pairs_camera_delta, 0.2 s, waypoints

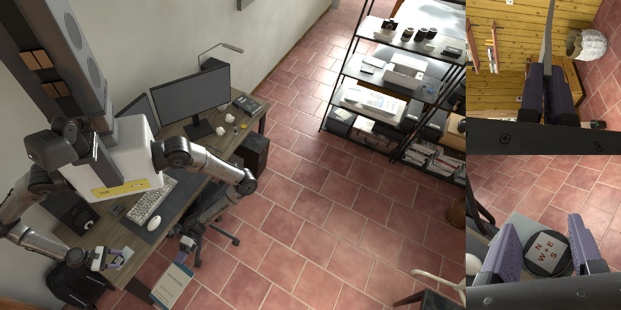R -523 477 1248, 92 18 35, 7 80 -60, 48. L -247 487 1261, -42 80 -44, 9 51 86, 7. Base. Camera 2317, -1 -60 -80

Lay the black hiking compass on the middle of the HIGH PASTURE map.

R: position x=-35 y=-6 z=+31 rotation rx=-0.1 ry=-4.8 rz=-6.4 grip=-6 | L: position x=-35 y=+28 z=+12 rotation rx=+1.6 ry=+7.8 rz=+7.9 grip=-7 | base forward=+0 left=+0 turn_left=+0.0
